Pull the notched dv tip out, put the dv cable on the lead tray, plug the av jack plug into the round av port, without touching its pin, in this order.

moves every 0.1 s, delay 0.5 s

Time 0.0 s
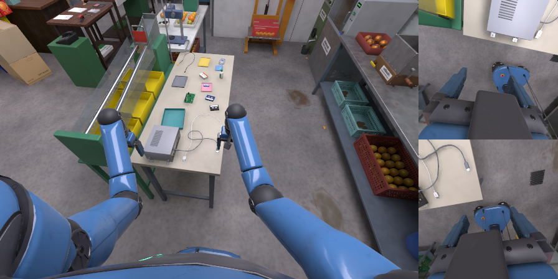C554 R526680368500600500599500486094e543636291 L411680363500600500599500485094e435646291

hold
B500499501
B501496504
B503493507
B504489511
B505485515
B506481519
B508478522
B509474526
B511471530
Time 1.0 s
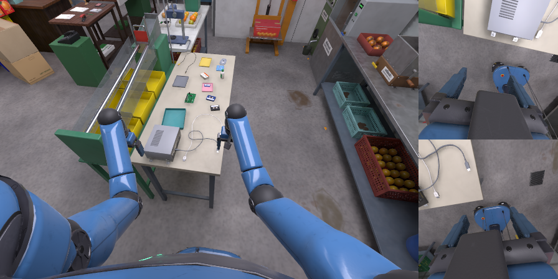C554 R526680368500600500599500486094e543636292 L411681363500600500599500485094e436646291

B512468533
B513464536
B514461539
B516458542
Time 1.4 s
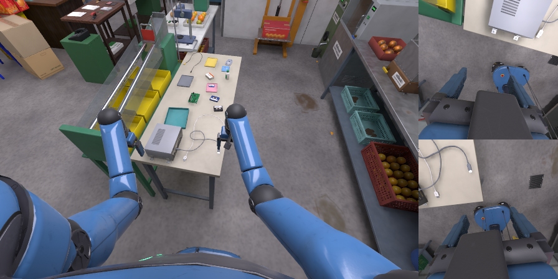C554 R526680368500600500599500486094e543636291 L411680363500600500599500485094e435646291

R501500500 B517456546
B518453549
B519450551
B520447553
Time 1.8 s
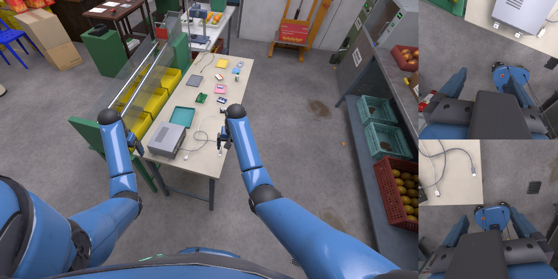C554 R526680368500600500599500486094e543636291 L411681363500600500599500485094e436646291

L501499500 B521445556
B522443558
B523441561
B524439563
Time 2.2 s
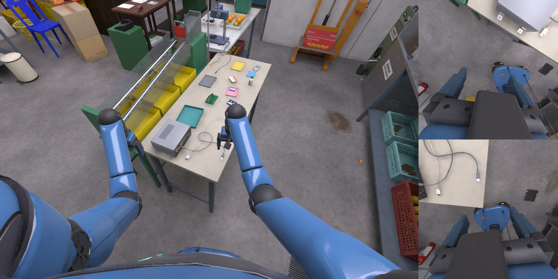C554 R526680368500600500599500486094e543636292 L411680363500600500599500485094e435646291

B525438564
B526436566
B526434567
B527433568
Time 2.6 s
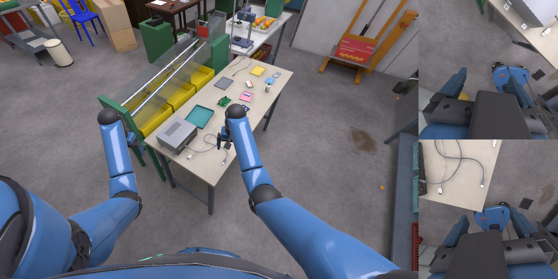C554 R526680368500600500599500486094e543636292 L411680363500600500599500485094e435646292

B527433569
B528432571
B528431571
B528431571
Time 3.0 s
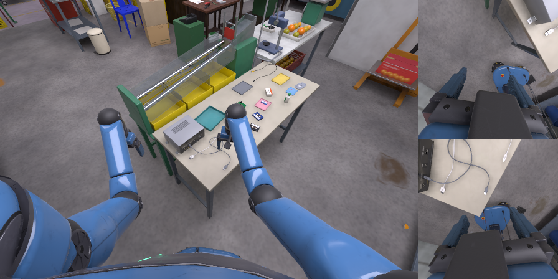C554 R526680368500600500599500486094e543636292 L411680363500600500599500485094e435646292

B528431572
B528430572
B528430572
B528431571
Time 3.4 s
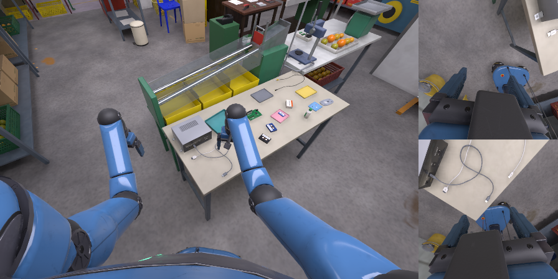C554 R526680368500600500599500486094e543636292 L411680363500600500599500485094e435646292

B528431571
B527432570
B527433570
B527434568
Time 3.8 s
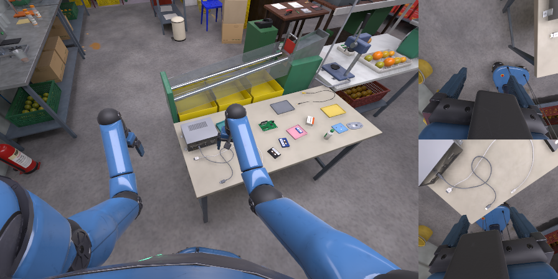C554 R526680368500600500599500486094e543636292 L411680363500600500599500485094e435646291

B526435566
B525437565
B524439564
B524440562
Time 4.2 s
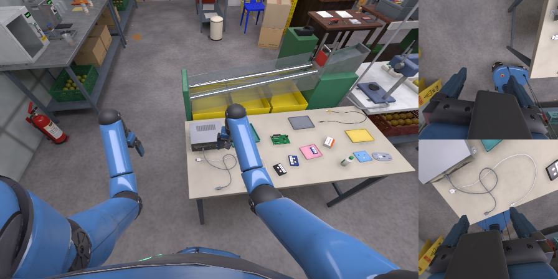C554 R526680368500600500599500486094e543636292 L411680363500600500599500485094e435646291

B523441559
B522444557
B520446555
B519449553
